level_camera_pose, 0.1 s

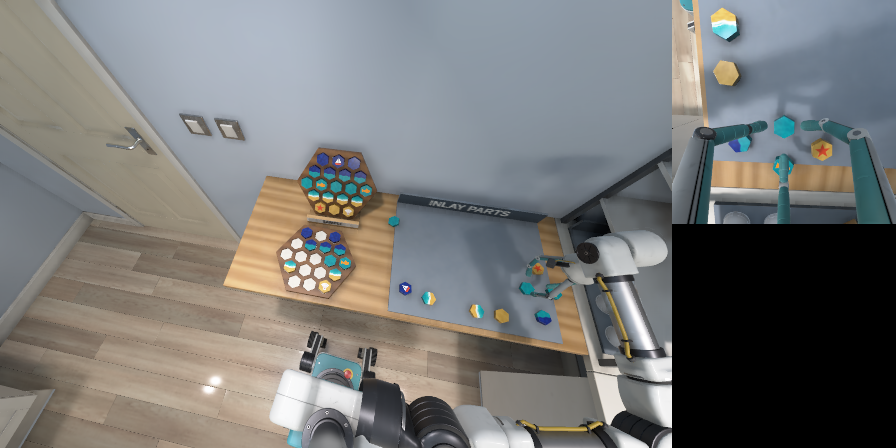R 637 807 215, -1 100 0, 61 0 79, 58, tips 0 -35 199, 31 18 200, -31 17 199. Base. Camera 878, -1 88 48, 100 1 0
R659702304499600500561500579058t500500500i500500500m500500500 B500500500

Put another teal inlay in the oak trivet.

R660703304500600500561500579058t500501500i501500500
